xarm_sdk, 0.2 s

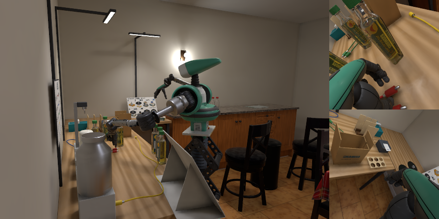R 439 -381 358, 1 0 -100, 100 -5 1, 96, tips 15 -12 123, 21 106 124, 4 106 125, -13 107 122, -28 104 102. L 557 218 53, -4 -10 -99, -66 75 -5, 31, tips 15 -24 124, 24 -70 125, 6 -70 125, -10 -40 66, -21 -39 60. Base. Camera -337 1532 547, 35 -92 -15, -93 -36 1
right.set_servo_cartesian([438.8, -381.0, 357.7, 179.6, 0.1, 87.4])
right.set_gripper_position(850)
right.move_thumb(15.0, -12.0, 123.1)
right.move_index(21.1, 105.6, 124.2)
right.move_middle(4.0, 106.3, 125.3)
right.move_ring(-12.5, 106.7, 121.6)
right.move_little(-28.1, 104.4, 102.2)
left.set_servo_cartesian([556.9, 217.6, 52.7, -177.3, -5.5, -138.6])
left.set_gripper_position(274)
left.move_thumb(14.9, -24.0, 124.3)
left.move_index(23.9, -69.9, 125.2)
left.move_middle(5.8, -70.0, 125.1)
left.move_ring(-9.8, -40.1, 65.8)
left.move_little(-21.5, -39.1, 59.6)
base.move(0.0, 0.0, 0.0)

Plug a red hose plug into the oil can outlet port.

right.set_servo_cartesian([439.1, -381.1, 357.6, 179.6, 0.1, 87.4])
left.set_servo_cartesian([570.5, 218.2, 42.4, -177.3, -8.2, -135.1])
left.move_thumb(14.8, -23.9, 124.8)
left.move_index(23.9, -69.8, 125.2)
left.move_middle(5.8, -69.8, 125.1)
left.move_ring(-9.9, -40.1, 66.0)
left.move_little(-21.3, -39.1, 59.6)
